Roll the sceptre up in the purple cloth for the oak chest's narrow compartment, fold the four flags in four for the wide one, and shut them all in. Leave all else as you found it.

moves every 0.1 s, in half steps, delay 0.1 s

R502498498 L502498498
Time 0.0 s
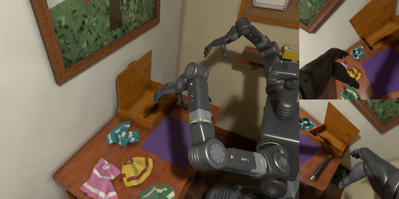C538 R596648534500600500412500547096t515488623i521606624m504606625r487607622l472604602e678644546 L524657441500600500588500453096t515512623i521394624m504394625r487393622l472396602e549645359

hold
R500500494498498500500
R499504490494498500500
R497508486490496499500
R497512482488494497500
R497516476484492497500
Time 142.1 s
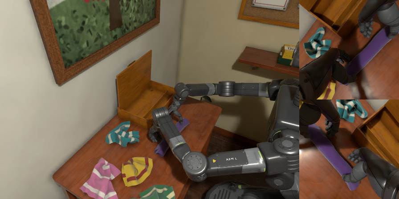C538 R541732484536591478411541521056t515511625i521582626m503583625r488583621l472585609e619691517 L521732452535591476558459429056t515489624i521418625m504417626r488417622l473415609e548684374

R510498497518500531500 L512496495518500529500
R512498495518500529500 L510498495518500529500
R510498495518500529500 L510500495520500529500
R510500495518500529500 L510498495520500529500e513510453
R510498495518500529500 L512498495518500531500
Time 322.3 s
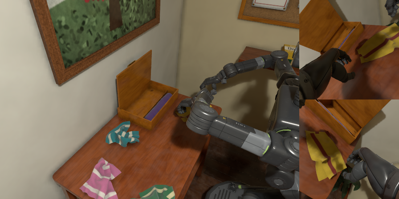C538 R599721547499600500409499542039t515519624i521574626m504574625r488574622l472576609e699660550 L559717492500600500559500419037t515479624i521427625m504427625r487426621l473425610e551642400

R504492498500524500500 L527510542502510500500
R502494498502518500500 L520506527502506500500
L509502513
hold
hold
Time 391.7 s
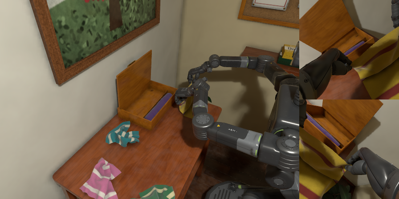C538 R576718571487599495405489529000t515543625i520553626m504548626r488547622l472549609e682668552 L552718521496599514582511444000t513453623i524450626m504451625r488453622l472451609e562675421

R539506478504500508500 L538508476505500508500
R542512476503500510500 L542514475505500508500
R542518475503500510500 L542518476505500508500e497514490
R540520476501500510500 L538520476505500508500e498514492
R537524478501500510500 L535522478507500508500e500518494
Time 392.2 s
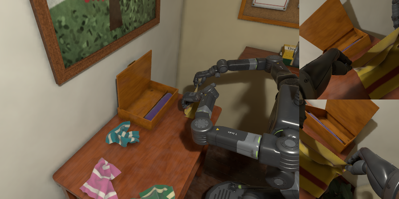C538 R586722566479598498406480528000t515543625i520553626m504548626r488547622l472549609e694668551 L562722515488598518581520445000t513453623i524450626m504451625r488453622l472451609e560679417

R535528480503500512500 L535528478507500510500e504526494
R531530480505500512500 L533532480507502510500e510540495
R529534482505500514500 L529534482507500512500e514552493
R525536484505500514500 L525538484509500513500e516550495
R523538485503500514500 L523538487507500510500e518548493
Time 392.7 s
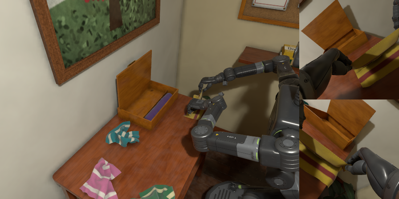C538 R594730561467595501409468528000t515542625i520553626m504547626r488547622l472549609e705667548 L570731511479594525578532446000t513453623i524450626m504451625r488453622l472451609e562687415

R517534489503500512500 L517534489507500510500e521546491
R513532491504500508500 L515532491505500508500e518540493
R510528493502500506500 L510528493506500506500
R506516494502500506500 L504516496504500504500
L502506496
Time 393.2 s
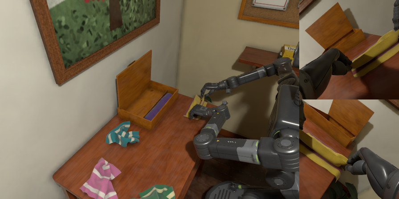C538 R597739559459591503412460527000t515542625i520553626m504547626r488547622l472549609e708670547 L573739509472591531575541448000t513453623i524450626m504451625r488453622l472451609e566698413

hold
hold
L500498498
hold
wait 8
R496484500498500496500 L496484500498502496500
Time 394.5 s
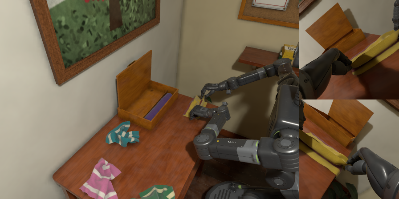C538 R598739559458591504413459527000t515542625i520553626m504547626r488547622l472549609e708671547 L574740509471591531575541448000t513453623i524450626m504451625r488453622l472451609e566699412

R494468502496502492500 L492470504494502494500
R492456505497504488500 L488458505493502492500
R494456504497502486500 L488456505493502490500
R490452501497502486500 L484452507493504488500e486466507
R480450507495502486500 L475450513491502487500e487460511
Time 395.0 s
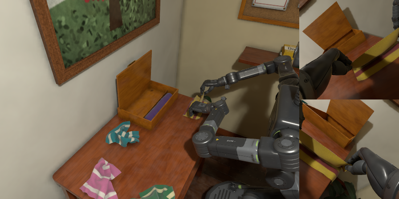C538 R596732561466594502410466529000t515542625i520553626m504547626r488547622l472549609e707666547 L572732510478594527577534445000t513453623i524450626m504451625r488453622l472451609e564695413

R465446514495502484500 L463446518491502487500e489454515
R455448521495500484500 L454448523491502487500e487438517
R449456523495500486500 L448456525491500487500e487424519
R442472527495500488500 L442470529493500488500e495434522
R438488528497500490500 L440488530493500490500e505462522
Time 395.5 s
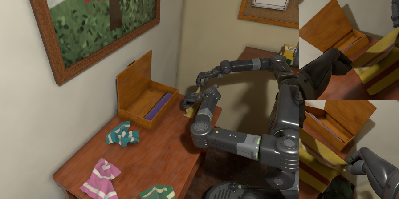C538 R587720565479598498407481531000t516543625i520553626m504548626r488547622l472549609e697667550 L562720516489598518579520442000t513453623i524450626m504451625r488453622l472451609e560680416

R438506530497500490500 L438506530495500492500e514488525
R442518529498500492500 L442520529496500494500e520502527
R450534525500500496500 L448536525
R463546518 L463546518500500500500
R477544511 L477544509
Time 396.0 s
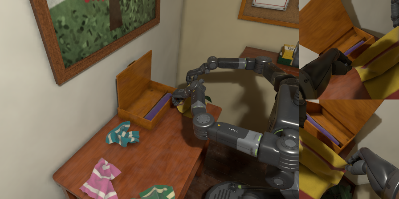C538 R572723573487599495406489531000t516543625i520553626m504548626r488547622l472549609e678671552 L547723524497599513580511441000t513453623i524450626m504451625r488453622l472451609e563676422

R490532503 L490534503
R498516500 L496518500
hold
hold
L502498496
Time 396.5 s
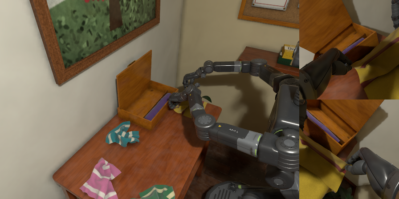C538 R569731575487599495406489532000t516543625i520553626m504548626r488547622l472549609e673674551 L543731526496599513580511441000t513453623i524450626m504451625r488453622l472451609e566680424

hold
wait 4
R502480494500500498500 L502482494
R505462490 L504464492498500498500
R509440487498500498500e510472505 L507442488498502496500
R511430483498502496500 L509428485498502496500e483458491
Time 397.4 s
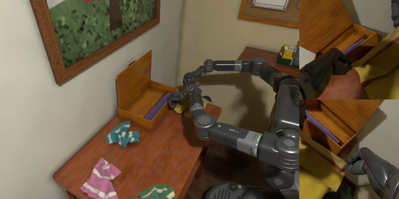C538 R569727574488599495406490532000t516543625i520553626m504548626r488547622l472549609e674673552 L544728525497599513580510441000t513453623i524450626m504451625r488453622l472451609e565679424

R513424477 L511424477e477442487
R518426471500500496500 L516426473498500498500e479444485
R522428465 L520430465e479456479
R524432461 L526434462e480466475
R527436460 L527434460e482468475
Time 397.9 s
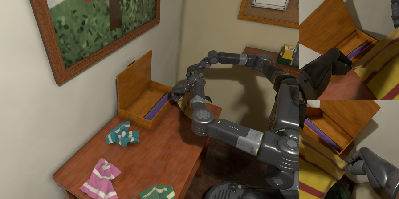C538 R573709568490599495406493533000t516543625i520553626m504548626r488547622l472549609e679665553 L547710519499599512580508441000t513453623i524450626m504451625r488453622l472451609e559666419

R527436458 L527434458e484468475
R527436454 L527436456
R527440452 L527442452
R527446448 L525448447
R526450441 L526450441
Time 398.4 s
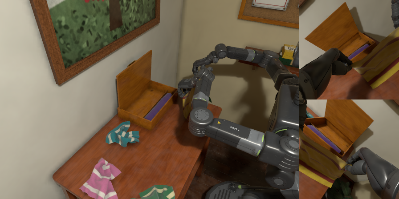C538 R580693558490599495406492533000t516543625i520553626m504548626r488547622l472549609e685660552 L554694508499599512580508441000t513453623i524450626m504451625r488453622l472451609e554658411

R526456437 L528456440
R528456436 L528456436
R528460436 L528460434e486474461
R528464436 L528464436
R530476432 L530476432
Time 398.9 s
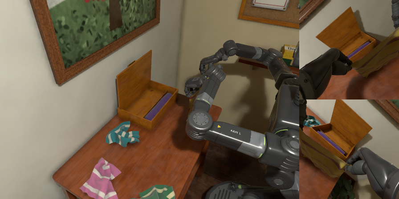C538 R587682542490599495406492533000t516543625i520553626m504548626r488547622l472549609e689658552 L561682493499599512580508441000t513453623i524450626m504451625r488453622l472451609e550653400

R532484430 L532486432
R528492442 L528494442
R519496457 L521498457
R509498477 L511498477
hold
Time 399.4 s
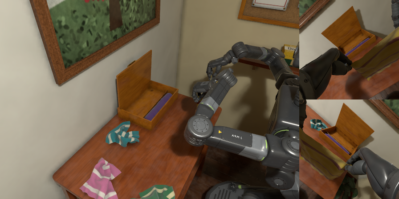C538 R594678527490599495406492533000t516543625i520553626m504548626r488547622l472549609e691657552 L568679478499599512580508441000t513453623i524450626m504451625r488453622l472451609e547651391

hold
hold
hold
hold
hold
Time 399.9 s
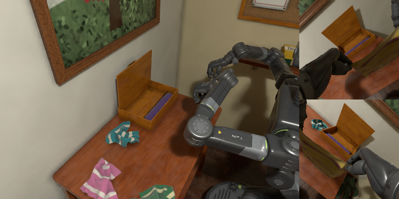C538 R595678526490599494406493532000t516543625i520553626m504548626r488547622l472549609e691657552 L569679477499599512580507440000t513453623i524450626m504451625r488453622l472451609e547651391

hold
hold
hold
hold
hold
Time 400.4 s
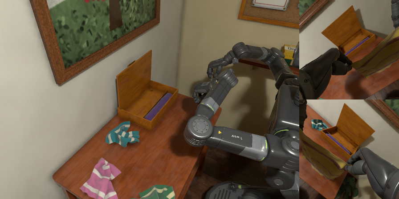C538 R595678526490599494406493532000t516543625i520553626m504548626r488547622l472549609e691657552 L569679477499599512580507441000t513453623i524450626m504451625r488453622l472451609e547651391

hold
hold
hold
hold
hold
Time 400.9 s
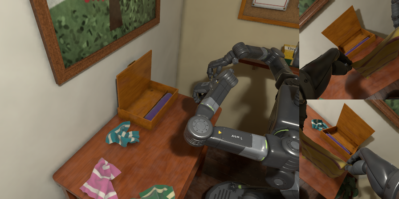C538 R595678526490599494406493532000t516543625i520553626m504548626r488547622l472549609e691657552 L569679477499599512580507440000t513453623i524450626m504451625r488453622l472451609e547651391

hold
hold
R500506496 L500508498
R498516498 L498518498
R492528502 L492528502
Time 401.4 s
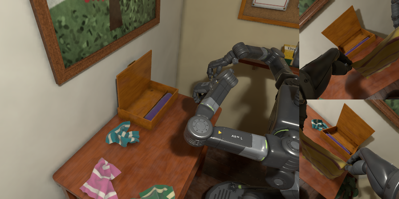C538 R595679526490599494406493532000t516543625i520553626m504548626r488547622l472549609e691657552 L569680477499599512580507440000t513453623i524450626m504451625r488453622l472451609e547652391

R486532507 L484532505
R475532511 L475532511
R469528514 L469528514
R469524514e482502503 L467524514e500508498
R469524514e486500503 L469526514
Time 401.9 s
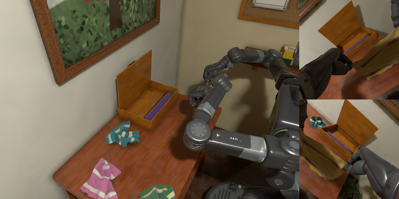C538 R590687529491599494406493532000t516543625i520553626m504548626r488547622l472549609e689659552 L564688480499599511580507440000t513453623i524450626m504451625r488453622l472451609e546657390

R469524514 L469524514
R471526514 L471526512
R471528512 L471526512
R471528512 L471528512
R471528512 L471530512
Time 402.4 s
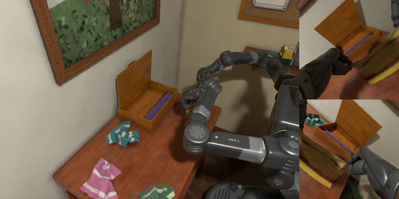C538 R581695533491599494406493532000t516543625i520553626m504548626r488547622l472549609e683660553 L556695484500599511580507440000t513453623i524450626m504451625r488453622l472451609e546661390

R473528512 L473530512
R473528512 L473530512
R473528512 L473528512
R473530514 L471530512
R473530512 L471530512
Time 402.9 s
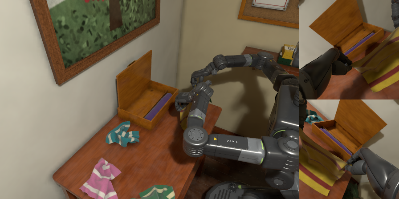C538 R574703537491599494406493532000t516543625i520553626m504548626r488547622l472549609e677663553 L548704488500599511580507440000t513453623i524450626m504451625r488453622l472451609e547666391

R473530512 L473528512e504510508
R471528512 L473530512e504508508
R473528512 L473528512
R473530512 L473530512
R471528512 L471530512
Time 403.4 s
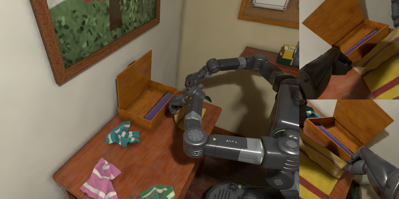C538 R566712541491599494406493532000t516543625i520553626m504548626r488547622l472549609e671667552 L540712492500599511580507440000t513453623i524450626m504451625r488453622l472451609e547669393

R471530512 L471530512
R473528512 L471530512
R473528512 L473528512
R479522509 L479522509
R486516507 L486514507
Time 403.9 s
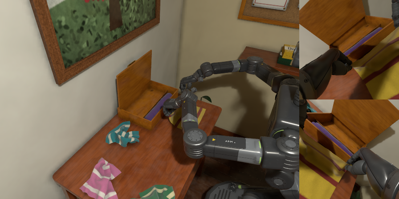C538 R558720545491599494406493532000t516543625i520553626m504548626r488547622l472549609e664670551 L532721496500599511580507440000t513453623i524450626m504451625r488453622l472451609e549674396

R492506502 L494506502
hold
hold
hold
hold
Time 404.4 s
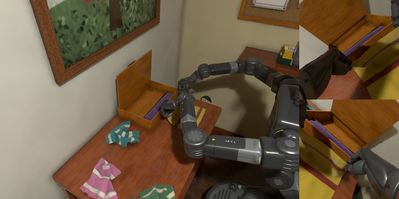C538 R556723546490599495406493532000t516543625i520553626m504548626r488547622l472549609e662671550 L530723497499599512580507440000t513453623i524450626m504451625r488453622l472451609e549675397

hold
R508492495500500502500 L508494495
R519486491 L517488491502500502500
R529482486502500504500 L527482486502500504500
R535480480502500504500 L535480480504500504500
R539484478502500506500 L539484478504500504500e495496484
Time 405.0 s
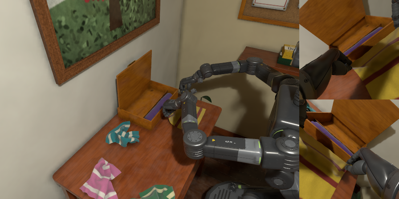C538 R559721545489599495406491532000t516543625i520553626m504548626r488547622l472549609e666671551 L533721496498599512580509441000t513453623i524450626m504451625r488453622l472451609e549675395

R539492478502500506500 L540492476504500506500e495498484
R539502478504500508500 L539502478506500506500e497504484
R540510476504500508500 L539510478506500506500
R537514478502500508500 L537516478506500506500
R537520478502500508500 L537520478506502506500
